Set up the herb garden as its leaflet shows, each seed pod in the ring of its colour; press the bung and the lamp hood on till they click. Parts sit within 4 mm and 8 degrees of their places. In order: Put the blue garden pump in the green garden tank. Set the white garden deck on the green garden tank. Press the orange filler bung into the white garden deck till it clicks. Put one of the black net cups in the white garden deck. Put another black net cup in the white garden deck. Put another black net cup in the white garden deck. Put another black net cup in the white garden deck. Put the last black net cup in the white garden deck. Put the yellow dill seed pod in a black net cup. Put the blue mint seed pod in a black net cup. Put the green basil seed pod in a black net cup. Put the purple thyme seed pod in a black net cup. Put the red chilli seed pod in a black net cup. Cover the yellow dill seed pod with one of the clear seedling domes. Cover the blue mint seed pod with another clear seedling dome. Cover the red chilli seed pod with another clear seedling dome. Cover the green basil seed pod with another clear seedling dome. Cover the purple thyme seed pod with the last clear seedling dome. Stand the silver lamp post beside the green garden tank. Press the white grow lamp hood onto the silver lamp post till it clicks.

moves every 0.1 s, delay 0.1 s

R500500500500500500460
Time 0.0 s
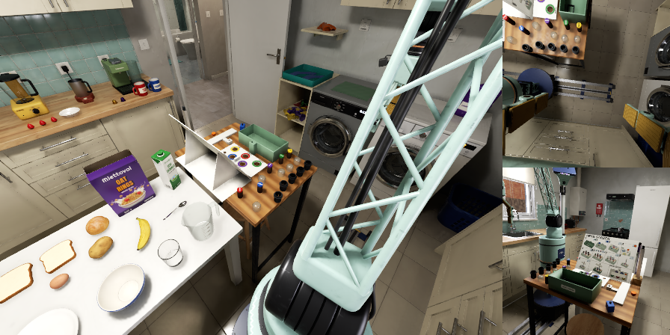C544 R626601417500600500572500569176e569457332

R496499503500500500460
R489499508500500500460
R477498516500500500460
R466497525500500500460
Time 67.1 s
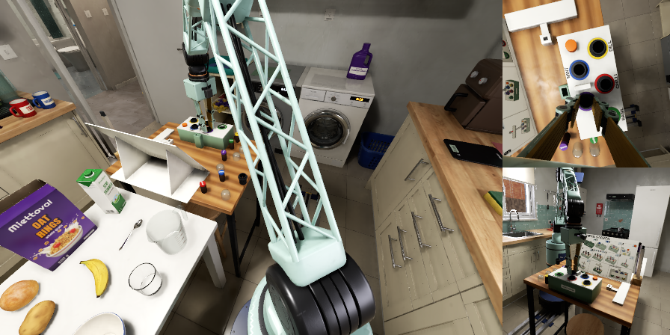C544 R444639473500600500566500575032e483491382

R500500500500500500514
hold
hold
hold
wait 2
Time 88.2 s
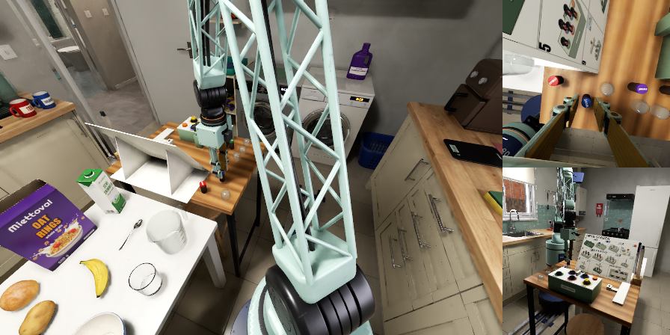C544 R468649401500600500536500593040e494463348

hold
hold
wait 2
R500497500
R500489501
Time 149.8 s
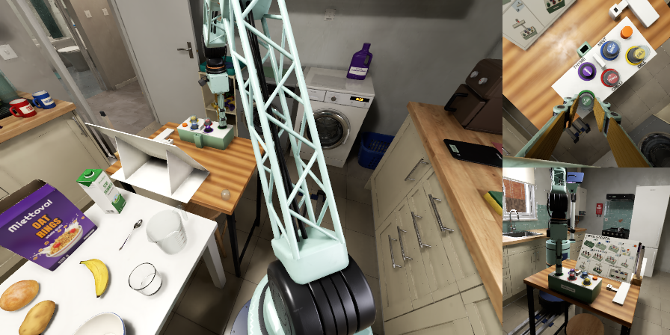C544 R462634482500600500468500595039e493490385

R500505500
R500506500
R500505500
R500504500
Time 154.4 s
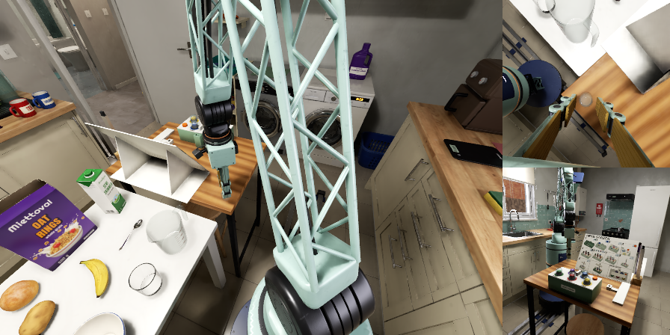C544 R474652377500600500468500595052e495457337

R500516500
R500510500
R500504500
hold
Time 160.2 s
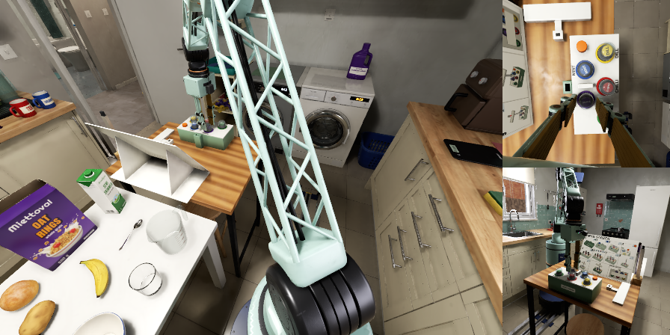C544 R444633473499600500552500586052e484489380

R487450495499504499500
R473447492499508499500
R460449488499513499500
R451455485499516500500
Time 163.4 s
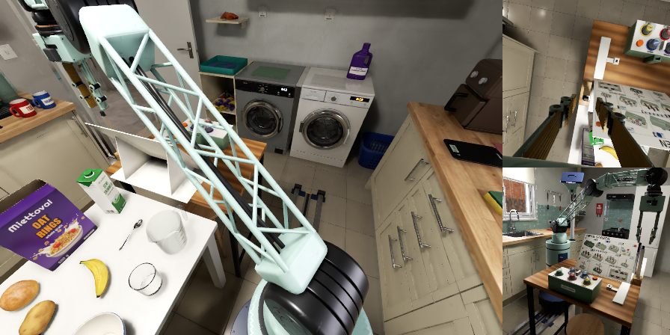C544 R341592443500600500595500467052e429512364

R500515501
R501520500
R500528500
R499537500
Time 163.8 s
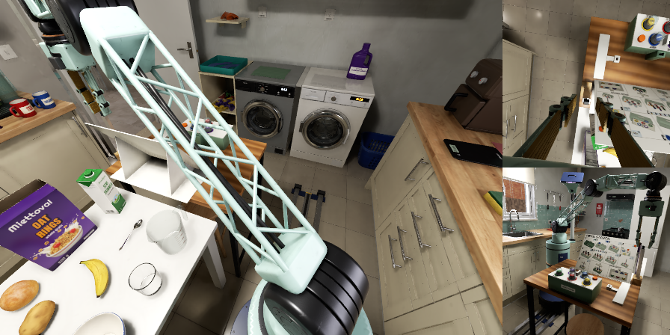C544 R341600443500600499593500464052e428513364

R499543500
R500542500
R500536500
R500525500
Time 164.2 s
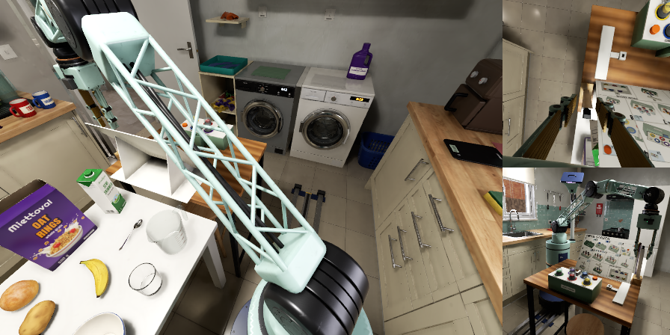C544 R341618443500600499594499465052e427515365

R500516500
R500508500
hold
hold
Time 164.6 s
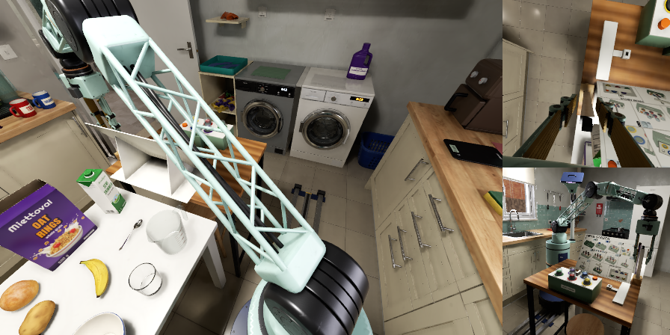C544 R341624443500600500594500465052e427516366

hold
hold
R500500500500500500460
hold
hold
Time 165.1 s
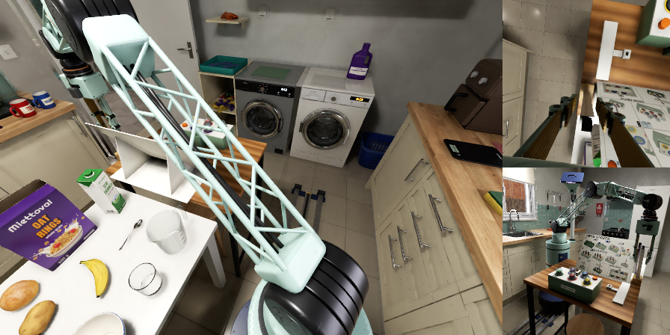C544 R341624443500600500594500465052e427516366

hold
hold
hold
hold
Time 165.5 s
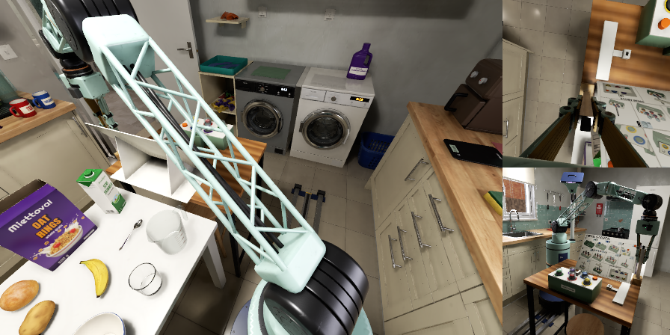C544 R341624443500600500594500465021e427516366

hold
R500497500
R500491500
R500484500
R500481500
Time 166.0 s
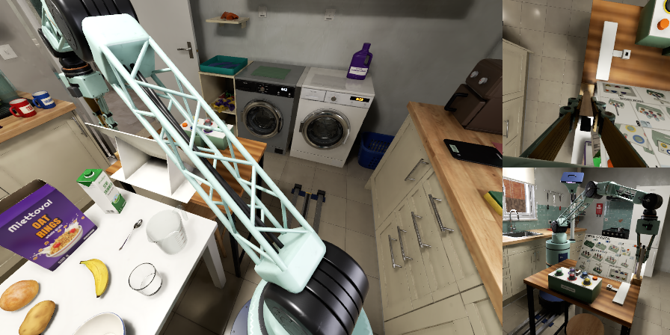C544 R341622443500600500594500465021e427516365

R500480500
R500478500
R501471500
R501464500
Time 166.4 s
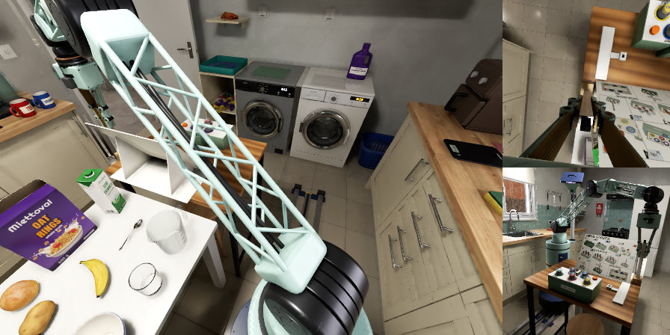C544 R341613443500600500594500465021e428514365

R506461501
R515466504
R531474508
R548480512
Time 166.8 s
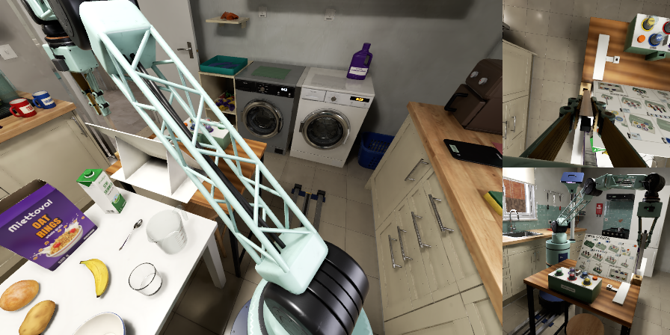C544 R344598444500600500594500465021e431509364

R561484515
R567488516
R568493516
R568495516
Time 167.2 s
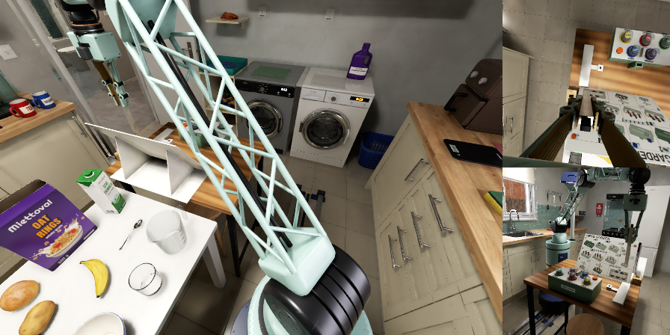C544 R367592450498600500594502465021e448494363

R567497517
R567499517500501498500
R567502517
R566505516
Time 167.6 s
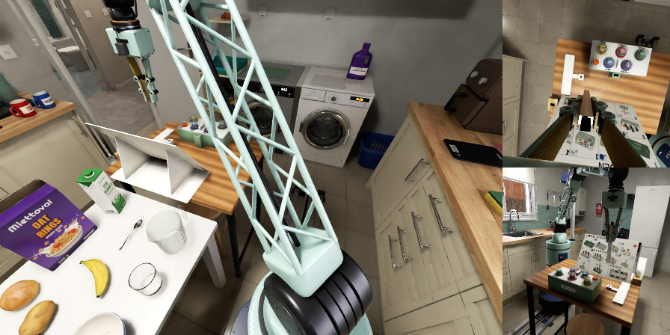C544 R397591456498600500593502464021e465482362

R562508515
R555510514
R543513511
R529518507
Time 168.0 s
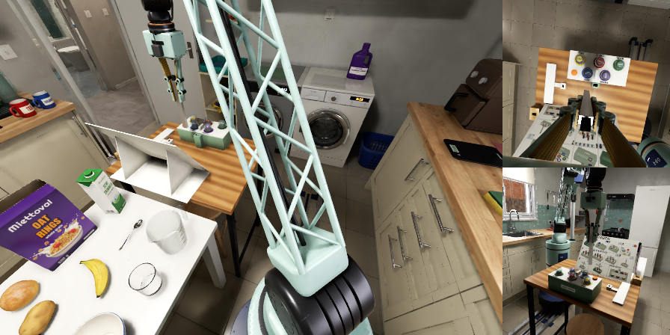C544 R423594463498600500593502464021e479477363

R515518504
R505514502
R501509501
hold
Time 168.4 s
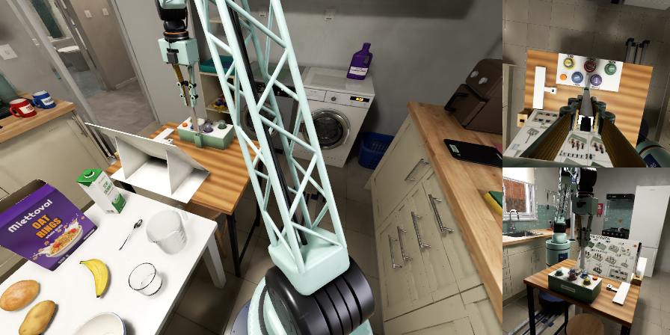C544 R432601464499600500593501464021e482477365

R499501500
hold
hold
hold
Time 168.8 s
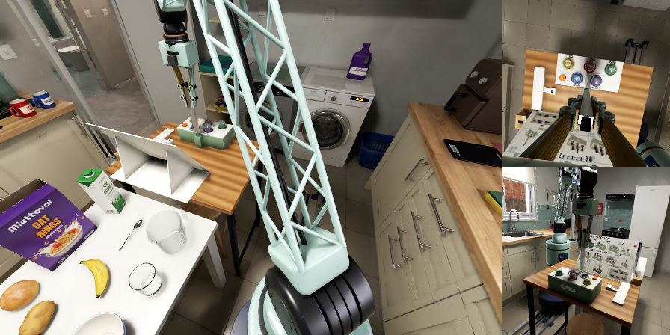C544 R432602465500600500593500464021e482477366

hold
R499502499
R499504499
R499505499
R499505500
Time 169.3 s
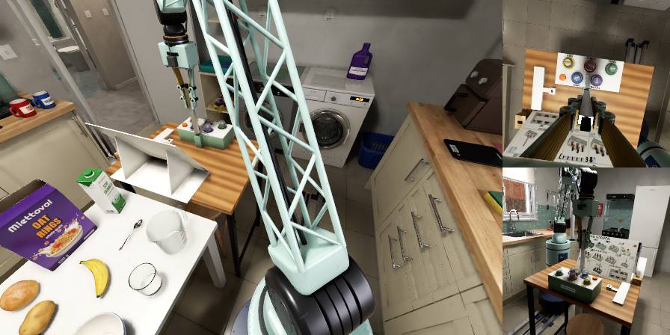C544 R431603464500600500593500464021e482478366

R500505500
R500505500
R500505500
R500505500
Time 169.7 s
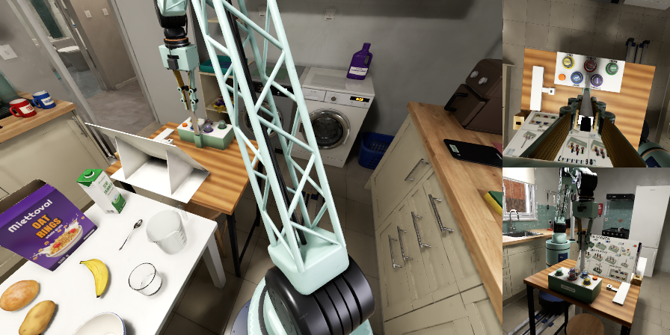C544 R431605464500600500593500464021e481478366

R500505500
R500505500
R500506500
R500506500
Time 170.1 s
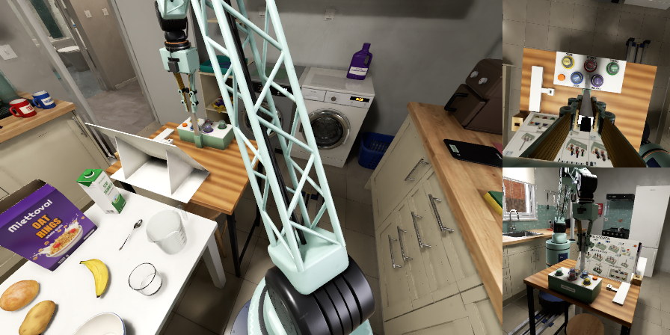C544 R431608464500600500593500464021e481479367

R500505500
R500505500
R500505500
R500505500
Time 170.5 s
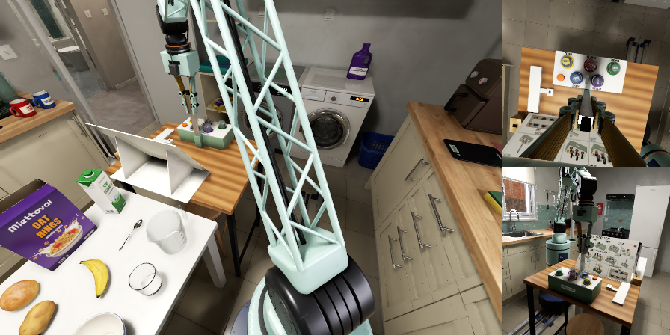C544 R431610464500600500593500464021e481479368

R500505500
R500505500
R500505500
R500506500
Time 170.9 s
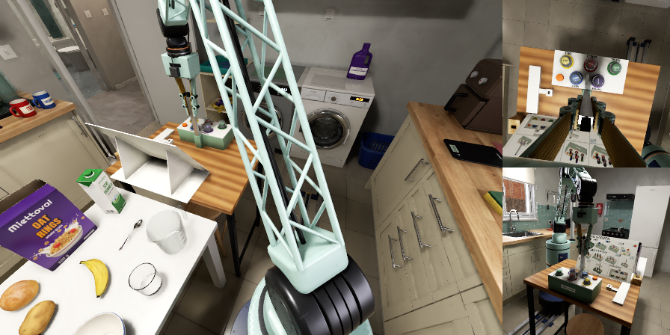C544 R431613464500600500593500464021e480480368

R500506500
R500505500
R500505500
R500506500
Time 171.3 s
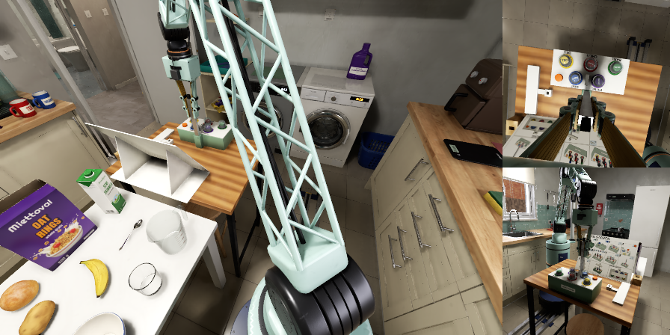C544 R431615464500600500593500464021e480481369

R500506499
R500505499
R500504500
R500504500
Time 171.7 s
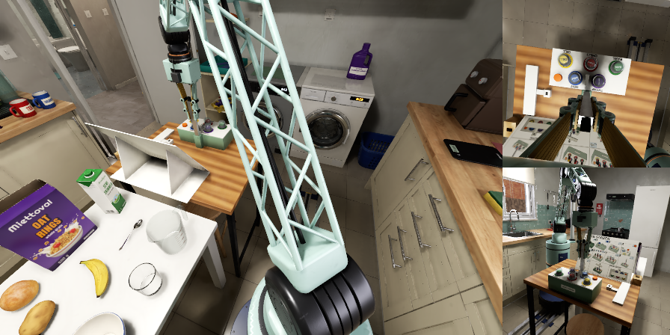C544 R431618464500600500593500464021e480481370

R500503500
hold
hold
R500500500500500500530
hold
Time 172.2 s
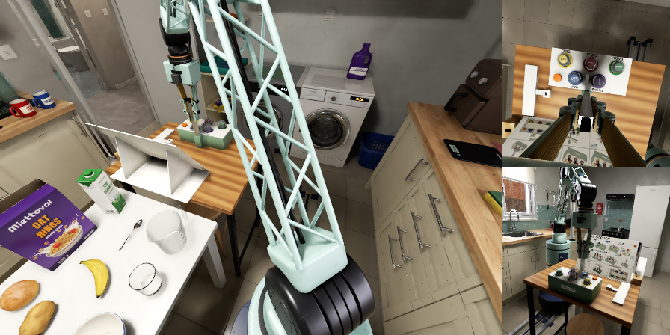C544 R431619464500600500593500464021e479482370

hold
hold
hold
hold
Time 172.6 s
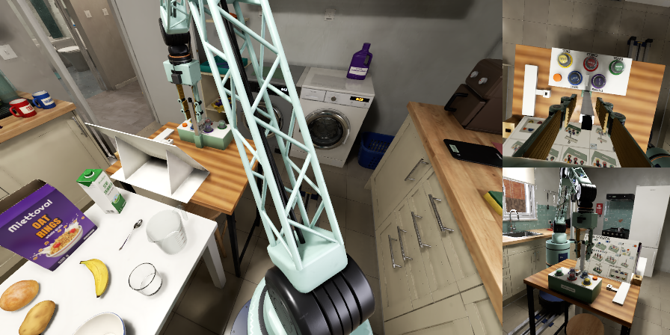C544 R431619464500600500593500464051e479482370

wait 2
R500491500
R500481500
R500466500
R500455500
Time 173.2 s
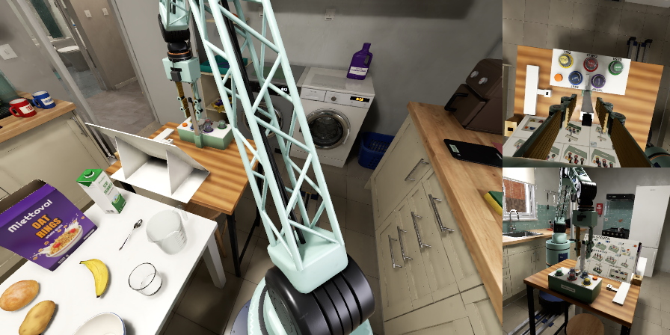C544 R431615464500600500593500464051e480480369

R500446500
R500442500
R498450501499497500500
R494460501499493500500
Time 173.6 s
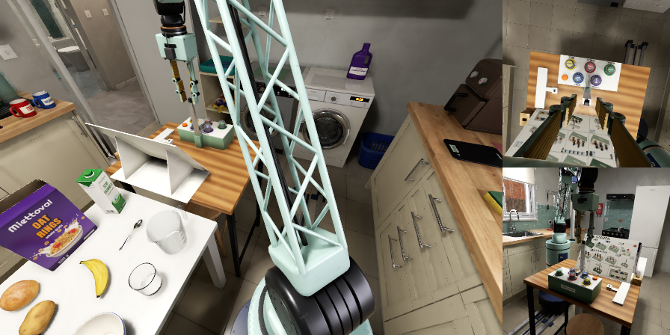C544 R431593464499600501593501464051e483475363

R484476503499485499500
R475492504499475499500
R466509506499466499500
R462520507500461500500
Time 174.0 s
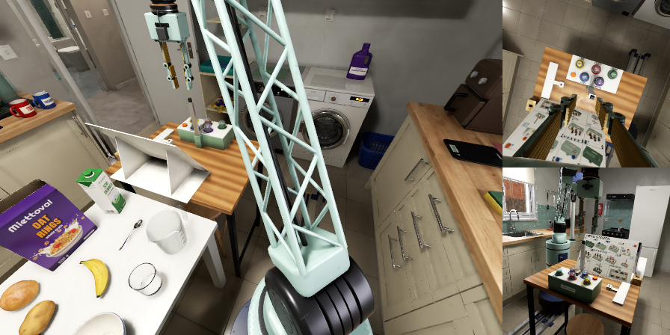C544 R425581465499600500599501485051e481476363

R459530507500460500500
R459538506500459500500
R460546506500459501500
R461552506501461502500
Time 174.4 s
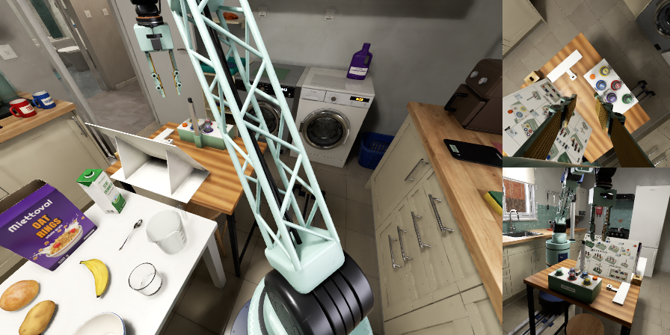C544 R409592468501600499590500543051e469487370

R465558506501465502500
R469562504501469501500
R475565504501475502500
R481564503501480502500
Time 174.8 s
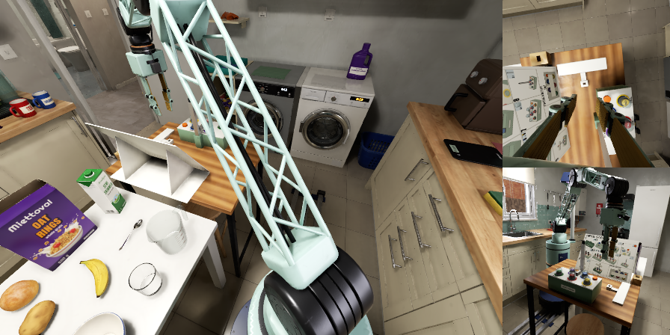C544 R394615471501600498556501583051e457501378

R488560502502487502500
R493553500502493502500
R497542500
R499534500
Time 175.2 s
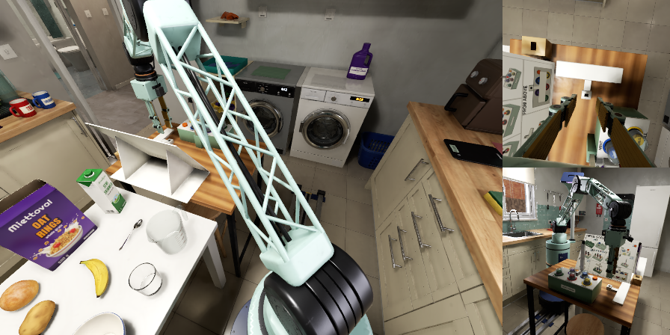C544 R388640472501600499537501593051e451512383

R500522500501500501500
R501513499
R500506500
R500502500
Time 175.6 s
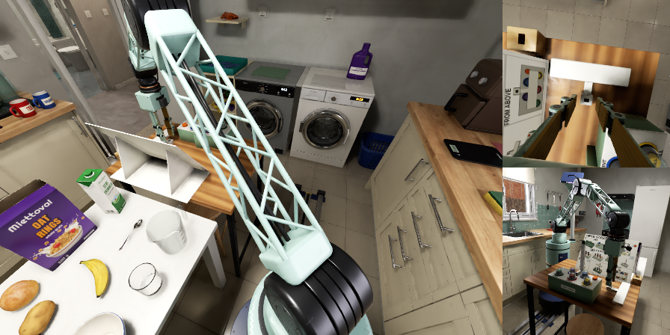C544 R388651471500600499537500593051e449515385

hold
hold
R501506501
R501512501
R500517501
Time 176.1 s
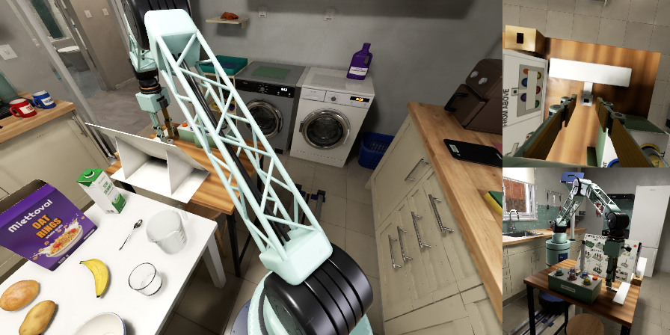C544 R388652472500600500537500593051e449516385

R500516500
R500513500
R500509500
R500504500
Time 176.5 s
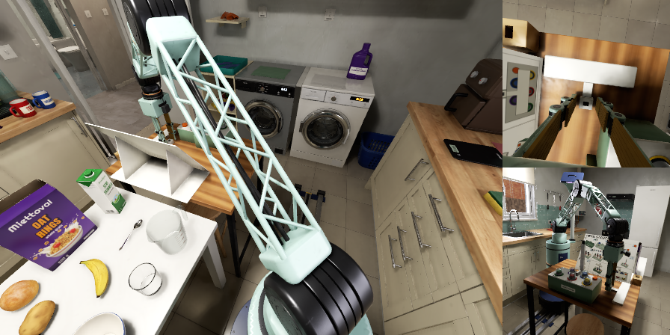C544 R388659472500600500537500593051e448519387

hold
hold
R500500500500499500472
hold
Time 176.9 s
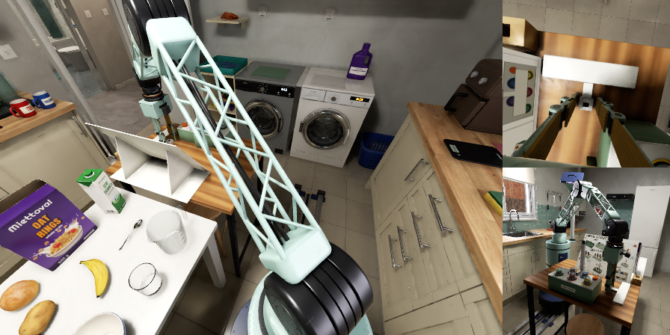C544 R388660472500600500537500593051e448519387

hold
hold
hold
hold
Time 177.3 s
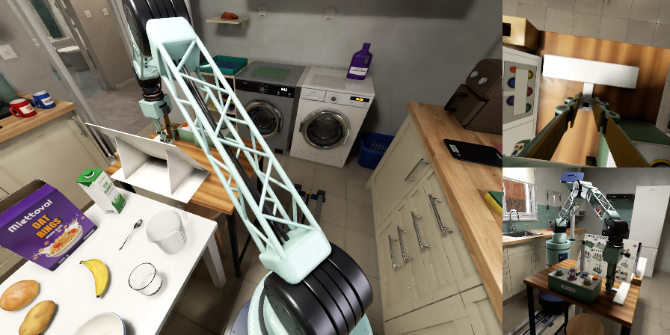C544 R388660472500600500536500593033e448519387

R500499500
R500492500
R500481500
R500465500
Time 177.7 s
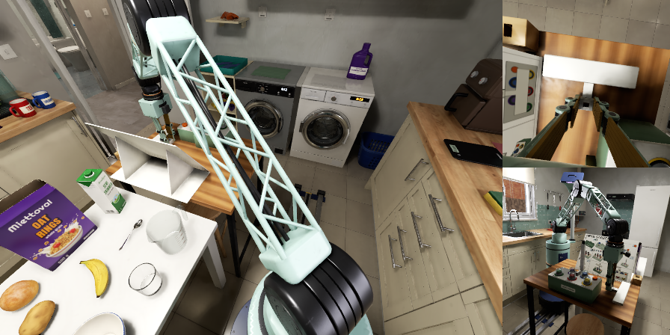C544 R388658472500600500536500593033e448519387

R500452500
R500440500
R501435500499502500500
R506432499499506500500
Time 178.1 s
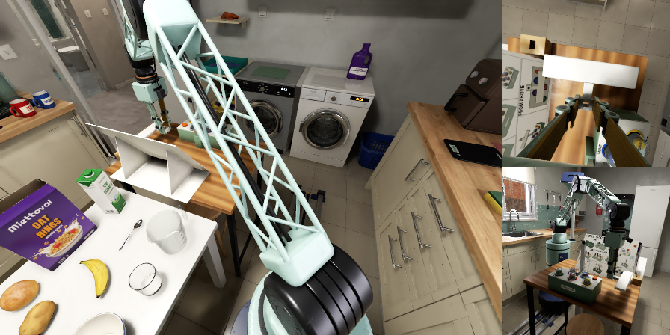C544 R388636472500600500536500593033e451510382

R511433499499511500500
R520435497499519500500
R527439497499527500500
R534446495499534500500
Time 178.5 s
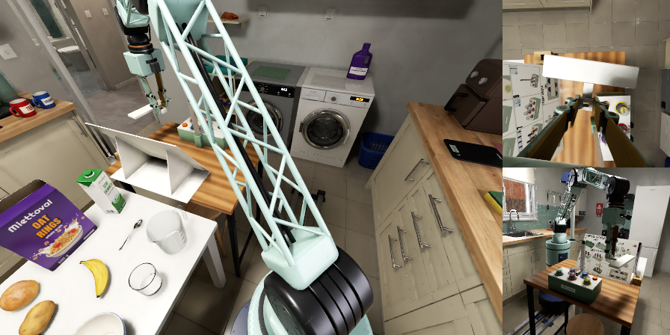C544 R394608471499600501556500583033e458498376

R538453494499539499500
R540463494498541499500
R540470494498541499500
R541478495499540499500
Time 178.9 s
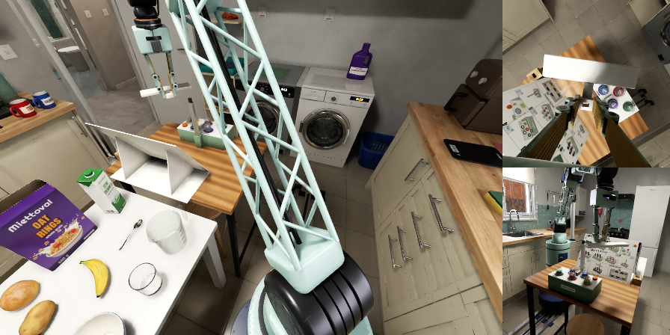C544 R410590468499600501592501539033e470485369

R539483494499539499500
R535489495499536499500
R530496496499531499500
R524504497499523499500
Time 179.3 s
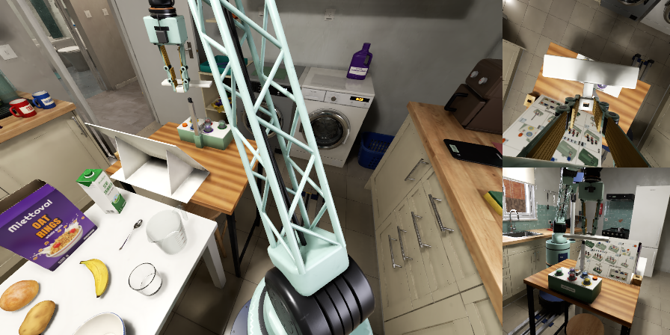C544 R426583466499600500599501484033e480477364

R517510498500516499500
R508511499500509499500
R503509499
R500505500
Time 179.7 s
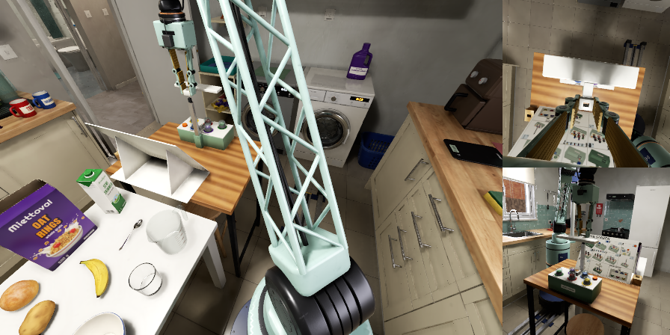C544 R432587465499600499593500464033e484475363

hold
R500499500501500500500
hold
hold
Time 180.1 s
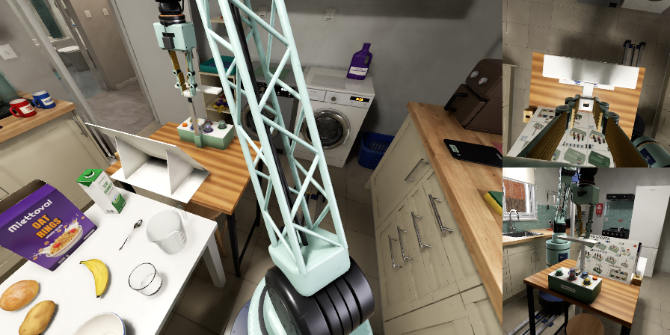C544 R432588465500600499593500464033e483475363

R500500500
hold
R499501500
R499502500
R499503500
R500504500
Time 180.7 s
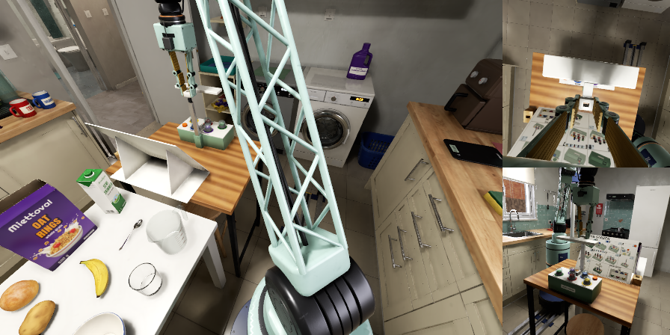C544 R432589465500600500593500464033e483475363

R500505500
R500505500
R500505500
R500505500
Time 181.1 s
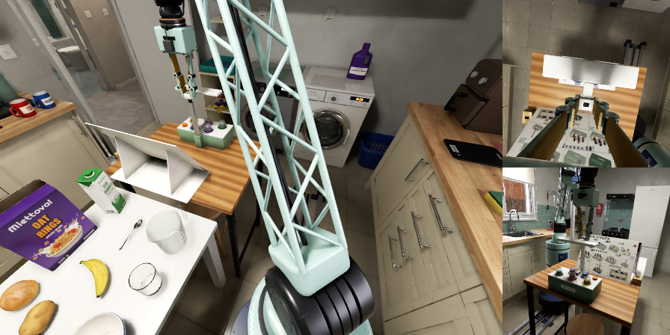C544 R431591465500600499593500464033e483476364

R500505500
R500504500
R500504500
R500505500
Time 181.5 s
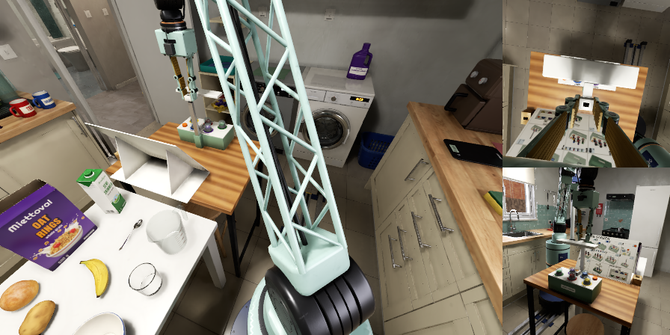C544 R431593465500600499593500464033e483476364

R500505500
R500505500
R500505499
R500507499
